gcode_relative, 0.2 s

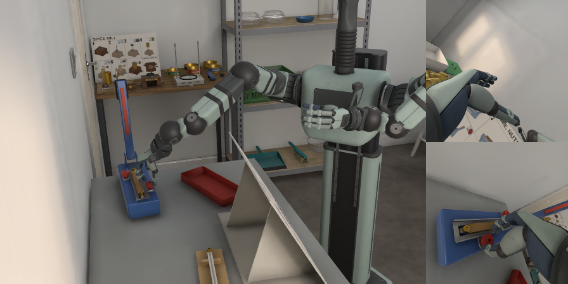R 593 -421 90, 1 -2 -100, -7 -100 2, 34, tips 12 15 104, 20 62 106, 5 61 105, -9 34 56. L 485 50 356, 37 -91 17, -92 -39 -10, 81, tips 13 10 103, 18 -89 104, 3 -89 105, -11 -90 102. Base. Camera 1606 509 755, -77 -52 -37, -54 84 -4

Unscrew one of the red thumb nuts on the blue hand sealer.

T1 G91 G1 X-0.4 Y0.3 Z0.1 A0.0 B0.0 C0.2 S17.5
T1 M100 (thumb) -1.6 -3.4 0.2
T1 M100 (index) -0.1 -5.4 -0.1
T1 M100 (middle) 0.0 -5.3 -0.1
